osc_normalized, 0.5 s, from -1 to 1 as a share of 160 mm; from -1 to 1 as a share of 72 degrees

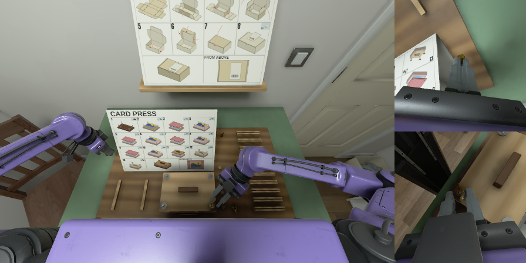R 205 -71 107, -48 53 -70, 74 67 0, 23. L 398 386 107, 4 -10 -99, 63 77 -5, 3. Base. Head 0 57. Camera 119 1 703, 54 0 -84, 0 -100 0

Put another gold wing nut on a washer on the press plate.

[0.688, -0.221, -0.095, -0.119, -0.191, 0.032, 0.50, -0.215, -0.752, 0.055, 0.059, 0.044, 0.018, 1.00, 0.000, 0.000, 0.000, 0.000, 0.000]
